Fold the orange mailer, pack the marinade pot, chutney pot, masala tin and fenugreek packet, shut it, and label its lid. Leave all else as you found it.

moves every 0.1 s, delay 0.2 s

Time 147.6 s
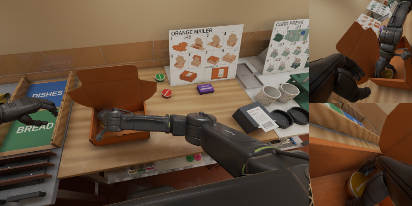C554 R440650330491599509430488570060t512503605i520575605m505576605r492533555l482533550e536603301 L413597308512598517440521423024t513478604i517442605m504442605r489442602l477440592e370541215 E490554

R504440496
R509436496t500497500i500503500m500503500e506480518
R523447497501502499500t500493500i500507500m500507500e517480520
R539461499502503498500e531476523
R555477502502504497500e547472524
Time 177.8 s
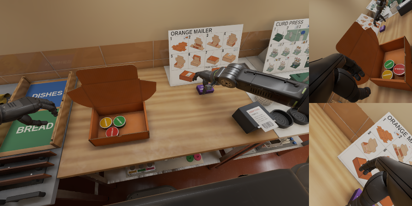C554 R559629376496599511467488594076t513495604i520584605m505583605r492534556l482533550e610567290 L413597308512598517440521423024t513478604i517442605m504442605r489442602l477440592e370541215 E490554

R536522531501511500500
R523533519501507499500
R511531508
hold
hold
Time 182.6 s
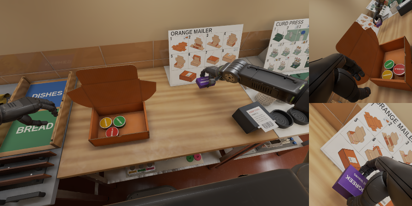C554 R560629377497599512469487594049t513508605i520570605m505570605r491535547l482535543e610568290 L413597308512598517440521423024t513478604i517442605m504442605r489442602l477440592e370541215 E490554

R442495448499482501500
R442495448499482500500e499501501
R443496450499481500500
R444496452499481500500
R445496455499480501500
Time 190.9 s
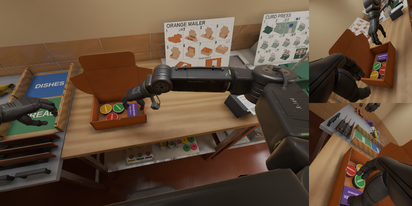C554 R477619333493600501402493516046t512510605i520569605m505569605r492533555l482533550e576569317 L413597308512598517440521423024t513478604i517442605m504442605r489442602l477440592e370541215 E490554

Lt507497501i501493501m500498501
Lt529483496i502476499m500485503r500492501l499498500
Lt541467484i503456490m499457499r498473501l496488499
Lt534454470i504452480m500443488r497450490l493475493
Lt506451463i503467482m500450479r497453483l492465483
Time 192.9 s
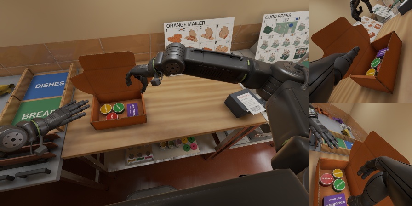C554 R480597346472596493420481557046t512510605i520569605m505569605r492533555l482533550e583564314 L421630321521593531448538423024t547413562i522382585m503371586r485381586l467397572e371569230 E490554

R495465527495525508500 L503535504i500501500l499499498
R491467528496526508500 L501530501t499500500i500498497
R488469529497526507500 L500527499
R485472530497526507500 L500520499t499499500
R484473531498526506500t500502500i500498500m500498500 Ll500498498
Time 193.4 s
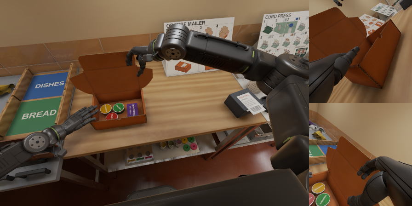C554 R478583356460592497445479581046t512510605i520569605m505569605r492533555l482533550e579560317 L423645324523591535451542424024t547413562i522383586m503371586r485381585l467398574e376584230 E490554

R485480528498524505500t500505500i500495500m500495500 L500507499
R486487525498522504500m500495500 Lt501500500r500503503l500498498
R489499520497517503500t500505500i500495500m500495500 Lt501501501i501497496l500499498
R492511515497513502500t500504500i500495500m500496500 Lt501501501r500504504l500499498
R496523510497508501500t500506499i500497499m500497499 Li500497496r500504504
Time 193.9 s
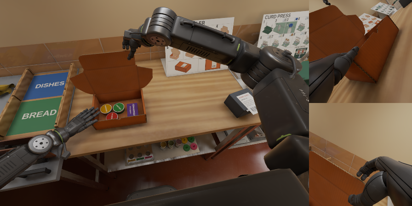C554 R472575368455589507475480595037t513514605i520564605m505564605r492533555l482533550e568559321 L423648325523590537451544424023t547412562i522382584m504371586r485376579l467397572e378587229 E490554

R498532505497504500500t500501500i500499500m500499500 Lr499504504l500499498
R500537502497502500500t500504500i500498500m500497500e498515498 Lt500501502i500498496r499505504
R500540500496501499500t501513497i499493499m500493498r500500498l500500498 Li500498495r499505504
R501531500t500499500i500499500m500501500r500501500l501500500 Li500500499l499499498
R501520499i501502501m500503501r500500501 Lt501502502i500500499r499504501
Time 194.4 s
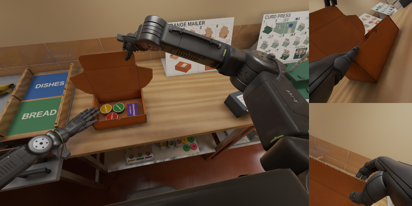C554 R470585371454589507484484597026t513520604i520560605m505559605r492533555l482533550e565564321 L423648325523590537451544424024t547412562i522380583m504371586r485376580l467398573e378588229 E490554

Ri501504501l500500501 Lt501502502r499502501
R500503499t500500501i500499500m500499500 Lt500502502r499503502
Rt500505500i500494500m500495500 Lm500503503
Rt500506500m500495500 Lt500502503m500503502r499503504l500498498
Rt500506500i500494500m500495500 Lm500501501r499504505
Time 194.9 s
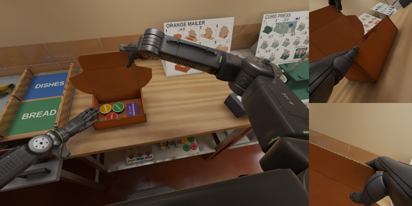C554 R470591371455589506484486598027t513520605i520559605m505559605r492534555l482533550e565566321 L423648325523590536451543424025t546412561i522380581m504371586r485377578l467398574e378587229 E490554

Rt500504500i500494500m500495500 Lm500498497l500498498
Rt500504500i500494500m500495500 Lt500502504m500498498r499504505l500499498
Rt500505500i500494500m500495500 Lr499504506l500499498
Rt500505500i500495500m500495500 Lt499502504
Rt500505500i500499499m500495500 Lt500502504l500499498
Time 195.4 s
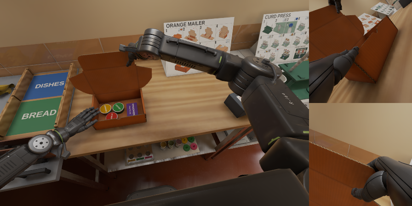C554 R470591371455589506484486598010t513527605i520550606m505551605r492533555l482533550e565566321 L423648325523590536451543424025t546413562i522380581m504371586r485377578l467397572e378587229 E490554

Rt500505500m500495500 Lt500502504
Rt500505500m500495500 Lt499502504r500505506
Rt500506498i499495499m500497498 Lt501502503r500505506l499499498
Rt501515493i498490497m499492495r500500498l500500498 Lr500505507
Rt503523488i497487495m499488492l501500498 Lr500506507
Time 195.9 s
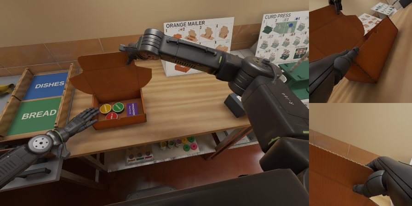C554 R470591371455589506484486598001t513533605i520548605m505546607r492533555l482533550e565566321 L423648325523590537451543424024t546412562i522380581m504371586r485377580l467398573e378587229 E490554

Rr500500497l501500498 Lt501503504
Rt503523489i497488495l501501498 Lt502503504r500507508
Rr500500498 Ll500498498
Rr500500498l500500498 Lr499506506
Rr500500498l500500498 Lt502503503r499506507l500498498
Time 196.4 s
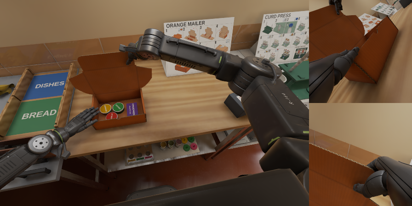C554 R470591371455589505484486598000t513535604i520545605m508545605r492533552l483533547e565566321 L423648325523590537452544424025t546413563i522380581m504371586r485377581l467398574e378587229 E490554

Lr499506506l500499498
R499499500m497489494r500500498l500500498 Lr499505506l500499498
Lr500507507
Lt501502502r500507507l500499498
Rr500501499l500501499 Lr499506506
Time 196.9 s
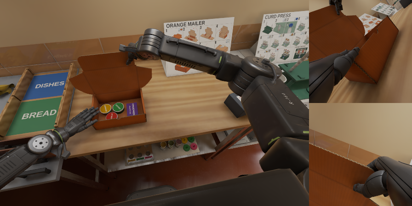C554 R470591371455589506484486598000t513535604i519545605m508544605r492533549l482533544e565566321 L423647325523590537452544424025t546413563i522380581m504371586r485378581l467397573e378588229 E490554

Lr499506506
Lt502502502r499507506l499499498
Lt500501502
R501500495503500501500m497488493r500501499l500501499 L499505498
R503502485510500502500 L499507498t502501502r499506506l500498498
R505503475517500503500m499489494 L499508498t501501502
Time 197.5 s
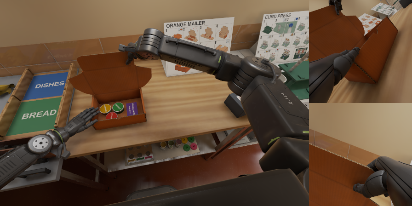C554 R470591371455589506484486598000t513535604i519545605m507545605r492534548l482534543e565566321 L423648325523590537451544424025t546413563i522380581m504371586r485378581l467398574e378588228 E490554

R507505467522500503500t505526486i498487494m502489494r499501499 Lt502502502r499507508
R507507464524500504500t505528484i497485493m501487492 Lt503503503r499506506l500499498
R506509464525499504500t504531481i495484492m498484490e518528485 Lt503503503r499507507
R505511465525499505500i494485493m499485491e515531483 Lr499508508
R506513465526499505500t504530482i495484492m500485491e513531482 Lr499511511
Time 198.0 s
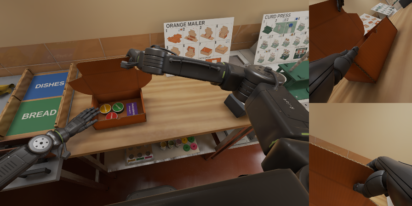C554 R471593363452584526485463592000t514535604i522545605m504545605r491536547l482535542e571574317 L423648325524590537451544424024t546412561i522380581m504371586r485377579l467397572e378589228 E490554

R505513468526500505500i496483491 Lt502504504
R504511475526500505500 Lr499511512l499499498
R502507484525500505500 Lt502504505
R500503495525500505500i497481491 Lr499509510
R498500504526500505500e498517490 Lt505505504r499510510l500498498
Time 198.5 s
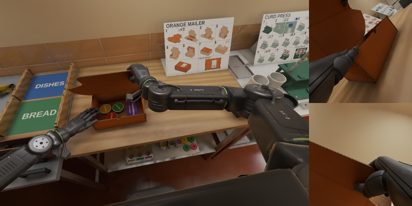C554 R473596353447568552488434574000t513536603i518546605m505545605r491536547l481535542e575586310 L423648325524590537451544425025t547413561i522380581m504371586r485377580l467398574e379589228 E490554

R497499511526500504500 Lt504504504
R496498517527500504500
R496498522527500504500t503527485i497484493m500487493 Lt505505504r499510510l500499498
R496498526527500504500t504530482i496483492m499486492 Lt504504504
R495501528526500504500i497483491
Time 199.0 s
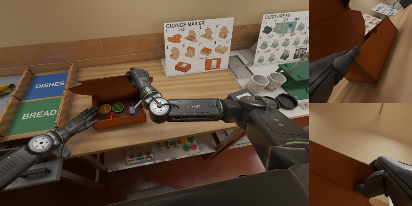C554 R472596356444544570492413549000t513535604i519545605m504544605r491536547l481535542e573591307 L423648325524590537452544425025t547413562i522380581m504371586r485378581l467397572e379589228 E490554

R495503531526500504500e476504506 Lt504505504
R494506535526500505500t503531482 Lt502504504l500499498
R494510539526500504500 Lr498511510
R493515542523500504500 Lt499503505
R493519544520500503500 Lt498502505r499511511
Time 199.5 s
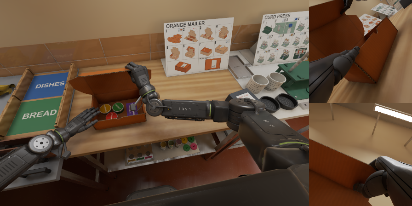C554 R470595368442515580498402517000t514535604i520545605m506544605r491536547l481535542e564593310 L423648325524590537452544424026t548414562i522380581m504371586r485378581l467398573e379589229 E490554

R493522546517500503500t502529483m498484490 Lt497502505
R494522541513500502500 Lt495501505
R497516528508500501500t501526484i495480490m498482489 Lt495501505
R500510515 Lt498502505
Lt497502505
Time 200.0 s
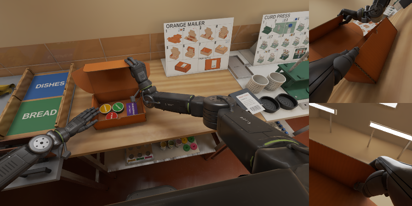C554 R467600385442492581502400492000t514537603i520547606m504546606r491536547l481535542e542593311 L423648325524590537451544425025t546413562i522380581m504371586r485378581l467398574e379589229 E490554

R502504502500501500500 Lt496502505
hold
Lr500511510
R502503501
hold
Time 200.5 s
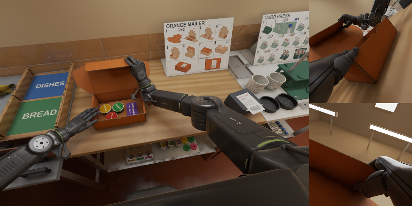C554 R467601387442490581502401489000t514537603i521547606m505545606r491536547l481535542e539593311 L423648325524590538451544425025t545413563i522380581m504371586r484378582l467398573e379589229 E490554

R503501497497501499500t501517492i496488495m499489494
R505495486491501498500t500503499i499498499m500498499 Lt497502504
R507488473484501497500t500499500i500501500m500501500
R509482463479500497500t500498500i501501500m501501500e570499498 Lr500511510
R510478456477500496500t500497500i500500499m500500499e566499494 Lt498502504
R509477454475499496500t500497500i500500499m500500499e556498492
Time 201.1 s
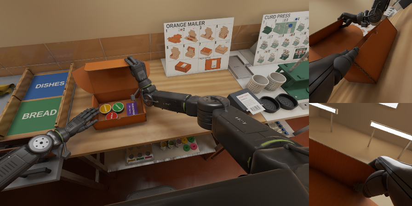C554 R468600383443499582500400499001t514537603i522551606m505549607r491536547l481535542e553594311 L423648325524590538451544425025t545413562i522380581m504371586r485379582l467398573e379589229 E490554

R509479455475498496500t500492501i500505499m500506499r500499502l500499502e548497491 L498504499r500511510
R515481458476496497500t499489501i499509499m500509499r500499503e546493490 L498487499497499500500
R525485460477493498500t499490501i498507500m500507499r500499506l501498505e550488489 L498470500496498498500r501511510e481461511
R541489464479490500500i498502500m500503499l501499503e560482484 L496462502494495492500t499502503r501510510e482462509
R553492466481487503500r500500502e569476478 L494464504493492486500t500498498r500507506e488474503
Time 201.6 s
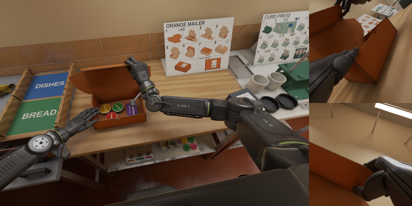C554 R472593367443528577496405531018t513526604i521557605m505556606r491535549l481534544e573592307 L423647325524590537451544424026t544414565i522380581m504371586r485382585l467397573e377585229 E490554

R559494470482487506500m500499500r500500502l500500501e569473472 L494470505491490481500t502498497r500496497e495490499
R557497474482487508500t500499500l500500501e563472470 L494476507491490478500t502498497r499492493e499499498
R547499480481489509500i500499500l500500501 L494478508491489477500t502499498r500492492e501502499
R536502486480491511500r500500502l500500501 L494480509491489477500r500494494
R523504492480495512500l500500501 L493480509491488477500r500496495
